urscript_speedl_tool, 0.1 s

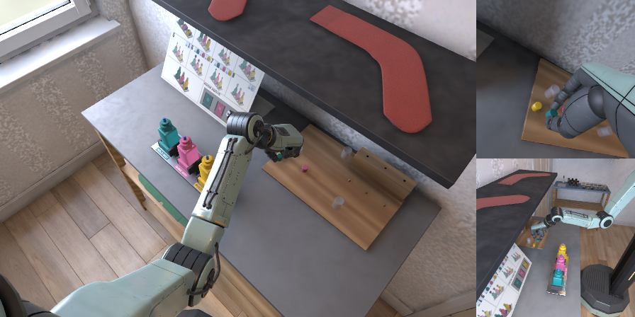R 115 821 554, 4 100 -1, 87 -3 49, 3, tips 19 40 148, 21 71 150, 8 52 81, -14 49 72. Base. Camera 888, -1 83 55, 100 1 0

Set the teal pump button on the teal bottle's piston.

speedl(in_tool([0.145, -0.152, -0.101, -0.03, -0.20, -0.27]), a=5)
rq_move(255)
set_thumb([0.000, 0.000, 0.000])
set_index([0.000, 0.000, 0.000])
set_middle([0.000, 0.000, -0.012])
set_ring([0.000, 0.002, -0.009])
set_base([0.000, 0.000, 0.00])
